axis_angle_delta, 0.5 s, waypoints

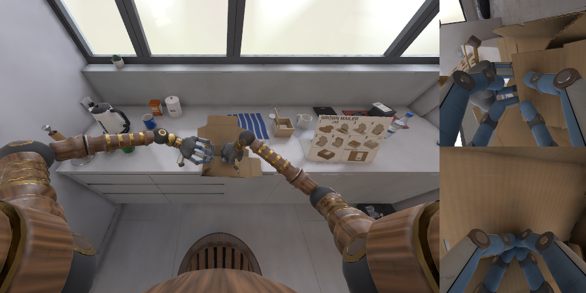R 638 -36 19, 15 35 -92, 64 67 36, 0, tips 0 -5 175, 9 4 178, 0 13 181, -9 4 177. L 593 56 136, -4 -85 -53, -56 46 -69, 46, tips 0 36 181, 30 0 179, 0 -30 179, -30 0 179. Base. Head 0 52. Camera 109 1 827, 62 0 -78, 0 -100 0

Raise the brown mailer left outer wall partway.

right position: 0.1 0.1 -0.1; rotation: -0.37 0.89 -0.25 0.1; thumb: 0.0 1.8 -1.3; index: -3.6 -0.4 -2.8; middle: 0.0 -4.0 -3.1; ring: 3.3 -0.4 -2.5
left position: 0.1 0.1 -0.1; rotation: -0.50 -0.81 -0.30 0.1; gripper: 4.5; thumb: 0.0 -0.3 -0.1; index: 0.0 0.0 0.0; middle: 0.0 -0.1 0.0; ring: 0.0 0.0 0.0
base: 0.0 0.0 0.0
